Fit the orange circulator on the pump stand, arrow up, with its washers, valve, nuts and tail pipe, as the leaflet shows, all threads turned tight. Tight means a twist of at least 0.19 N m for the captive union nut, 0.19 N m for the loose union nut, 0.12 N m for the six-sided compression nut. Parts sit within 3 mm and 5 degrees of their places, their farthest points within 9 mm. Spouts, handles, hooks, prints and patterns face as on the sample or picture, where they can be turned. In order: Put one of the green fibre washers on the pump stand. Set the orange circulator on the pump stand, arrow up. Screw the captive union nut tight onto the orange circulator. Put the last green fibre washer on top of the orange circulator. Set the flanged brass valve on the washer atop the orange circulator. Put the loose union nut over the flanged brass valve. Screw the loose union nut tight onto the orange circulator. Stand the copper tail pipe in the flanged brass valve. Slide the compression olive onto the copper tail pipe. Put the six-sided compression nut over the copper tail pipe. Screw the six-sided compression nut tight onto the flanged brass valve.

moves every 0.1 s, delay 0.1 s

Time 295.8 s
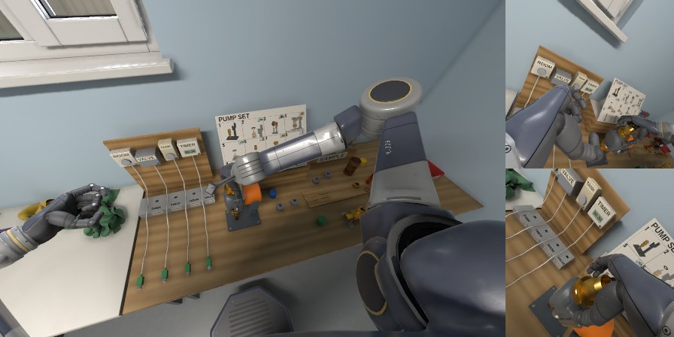C548 R482628338500600501444500583072t515503624i524590626m506590625r490540566l478539559e568543325 L408596304590530532533500406030t516484607i516422607m506456574r490460566l478461559e415625215 E486549

Rt500501500m500499500
R502500499500501501500t500505500i500496500m500495500
hold
R501500499499501500500t500505500i500496500m500495500
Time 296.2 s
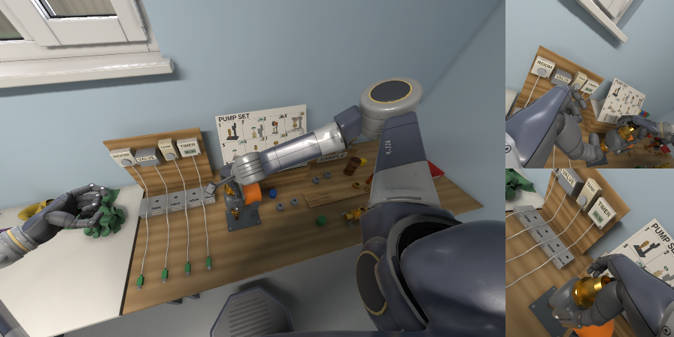C548 R482628338500600500445499583070t515505624i524589626m506589625r490540566l478539559e568543325 L408596304590530532533500406030t516484607i516422607m506456574r490460566l478461559e415625215 E486549

Rt500505500i500496500m500495500
Rt500505500i500496500m500495500
Rt500505500i500496500m500495500
R501500499501501500500t500504500i500495500m500495500
